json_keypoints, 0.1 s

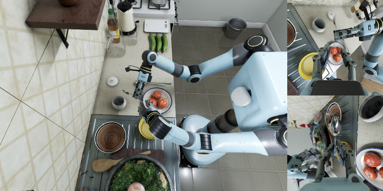R 655 -7 196, 27 75 -61, -2 -63 -78, 6. L 609 61 238, 28 -70 -66, -49 -69 53, 34. Camera 606 399 965, 1 -48 -88, -100 -4 1
{"right": {"points": [621.7, -96.7, 269.3, 654.8, 1.1, 206.6, 654.3, -15.5, 186.0]}, "left": {"points": [575.3, 145.2, 316.8, 595.1, 42.2, 252.4, 622.0, 79.8, 223.6]}}

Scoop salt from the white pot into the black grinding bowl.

{"right": {"points": [621.8, -96.7, 269.4, 654.9, -1.0, 204.3, 654.5, -13.5, 188.7]}, "left": {"points": [579.4, 134.8, 301.2, 603.4, 37.6, 232.4, 622.0, 63.6, 212.5]}}
